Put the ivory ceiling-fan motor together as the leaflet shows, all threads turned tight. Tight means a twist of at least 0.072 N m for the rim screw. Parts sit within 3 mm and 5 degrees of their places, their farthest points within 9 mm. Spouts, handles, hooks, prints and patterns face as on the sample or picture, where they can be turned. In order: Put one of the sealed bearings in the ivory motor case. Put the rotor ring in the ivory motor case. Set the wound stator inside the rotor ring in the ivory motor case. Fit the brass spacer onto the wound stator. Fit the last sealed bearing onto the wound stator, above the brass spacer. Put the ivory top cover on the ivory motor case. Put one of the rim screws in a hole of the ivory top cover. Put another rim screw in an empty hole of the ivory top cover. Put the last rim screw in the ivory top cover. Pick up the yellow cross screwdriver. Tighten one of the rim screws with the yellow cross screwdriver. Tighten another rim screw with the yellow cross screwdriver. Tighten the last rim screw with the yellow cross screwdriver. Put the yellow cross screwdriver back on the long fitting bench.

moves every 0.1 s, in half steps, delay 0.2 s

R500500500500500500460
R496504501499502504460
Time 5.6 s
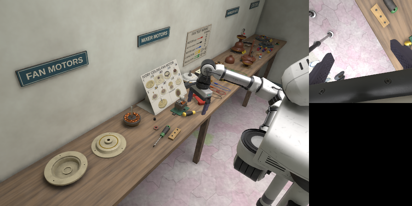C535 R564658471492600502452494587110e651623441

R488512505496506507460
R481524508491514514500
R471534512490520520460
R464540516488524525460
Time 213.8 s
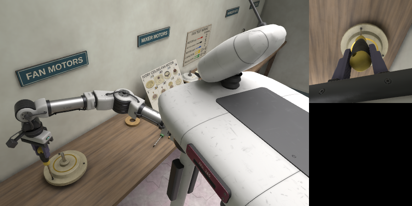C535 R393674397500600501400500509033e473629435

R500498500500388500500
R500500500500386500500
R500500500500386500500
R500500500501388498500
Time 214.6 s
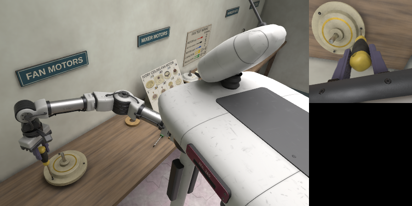C535 R393674397500600502480502402033e473630435

hold
hold
R501506498
R499514497500508500500
R499514497500544500500
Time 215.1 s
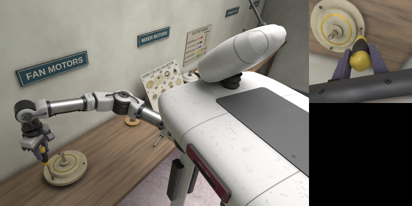C535 R393674397500600502482501402033e473631435

R500506500500584500500
R500506500499610502500
R500506500499616502500
R500506500499616502500
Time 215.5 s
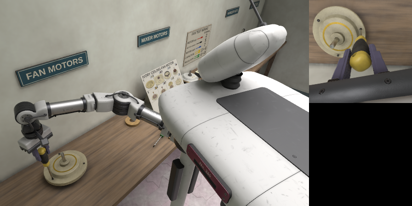C535 R392675396500600502439501421033e472630435

R500506500500616500500
R500506500500618500500
R500506500500618500500
R500506500499616502500
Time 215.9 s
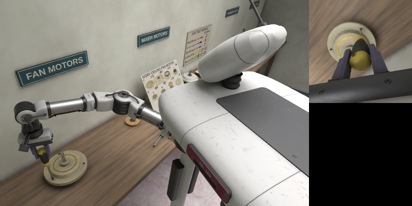C535 R392675396500600501401501489033e473629434

R500506500497616501500
R500506500497616501500e499504504
R501506498500618500500
R501506498500618500500
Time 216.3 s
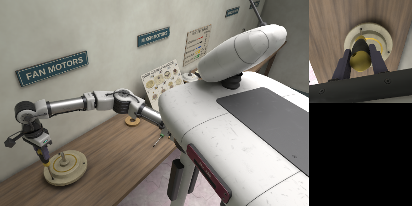C535 R392675396500600500423500563033e473629435

R501506498500616500500
R500506500497616501500
R500506500498616499500
R500506500498618499500
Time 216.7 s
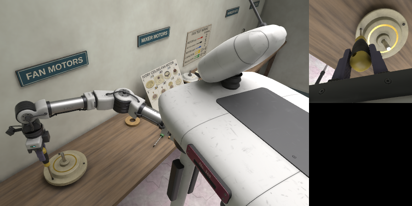C535 R392676396500600500492500600033e473627435

R499506497500616500500
R501506498500616500500
R500506500497616501500
R500506500497618501500
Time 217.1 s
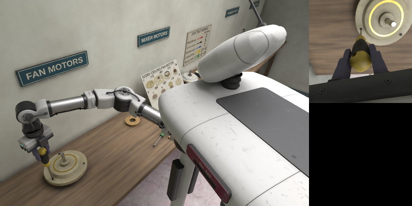C535 R392676396499600500566500576033e474625435

R500506500498618499500
R499506497500616500500
R500506500500608500500
R500498500
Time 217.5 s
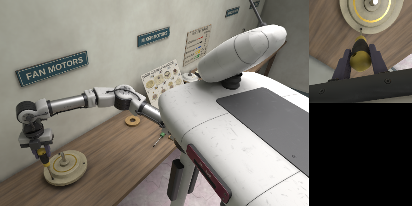C535 R392676396499600500600501505033e474623435

R500490500498504499500
R500490500498446499500
R501492498500410500500
R500498500500392500500
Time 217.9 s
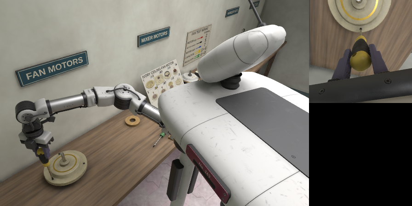C535 R392674396499600500600501493033e475622434

R500498500500388500500
R500500500500388500500
R500500500500388500500
R500498500501386498500
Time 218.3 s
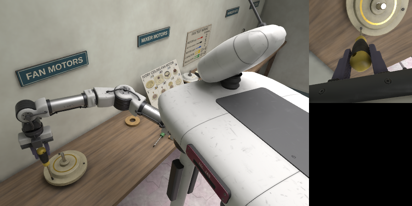C535 R392674396499600499577501564033e474624435

R500498500501386498500
R500500500500386500500
R500500500500388500500
R500498500500388500500
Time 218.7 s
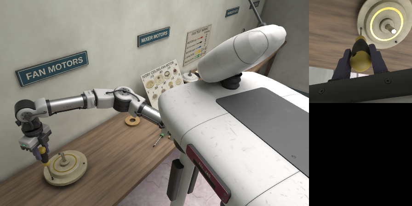C535 R392674396500600499509501600033e474626435

R501498498501388498500
R500500500501386498500
R500500500498386499500
R502500501498388499500
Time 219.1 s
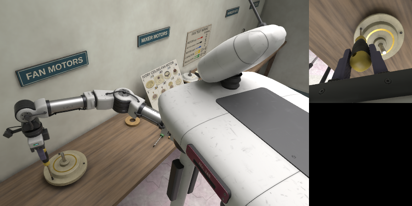C535 R392674396500600500436500577033e473628434

R502498501500388500500
R500498500500386500500
R498498499501386498500
R500500500501388498500
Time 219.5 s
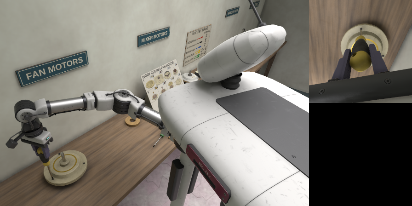C535 R393674396500600500400500510033e473629435

R500500500500388500500
R499498502500388500500
R500498500500386500500
R501500498501386498500
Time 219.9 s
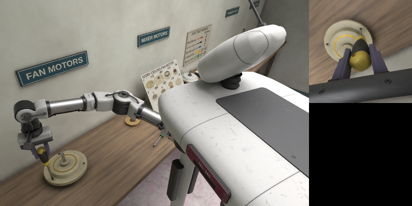C535 R392674396500600501422500437033e473630435

R500502500501394498500
R500508500500430500500
R500514500500478500500
R500512500500540500500
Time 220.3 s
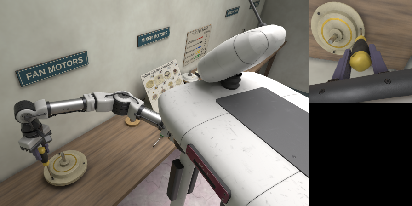C535 R392675396499600501480501402033e473631435

R500506500500586500500
R500506500500610500500
R500506500500616500500
R500506500500618500500
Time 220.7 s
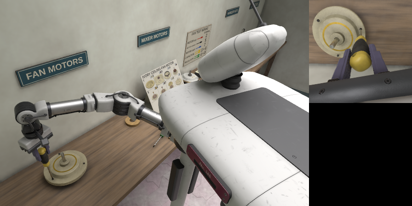C535 R392676396500600501439501421033e472631435

R500506500499618502500
R501506498499618502500
R500506500500618500500e503506503
R500506500498618499500
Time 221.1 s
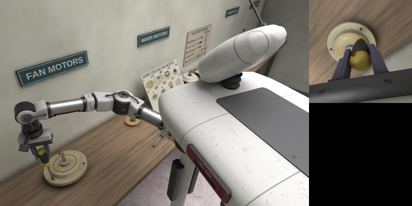C535 R392676396500600501401500489033e473630435

R500506500498618499500
R501506498500618500500
R501508498500618500500
R501508498500618500500
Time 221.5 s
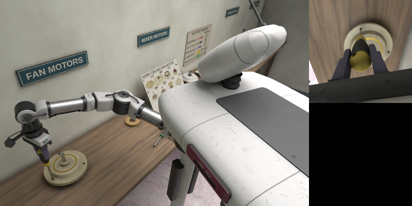C535 R392676396500600500423500564033e473630435

R500508500497618501500
R500508500497618501500
R501508498498618499500
R499508497500616500500
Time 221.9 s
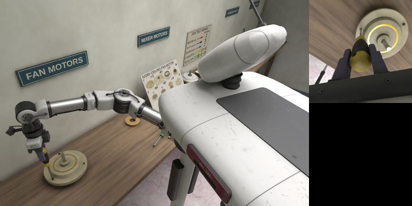C535 R393676396500600500492500600033e473628436

R499508497500616500500
R500508500497618501500
R500508500497618501500
R498508499497618501500
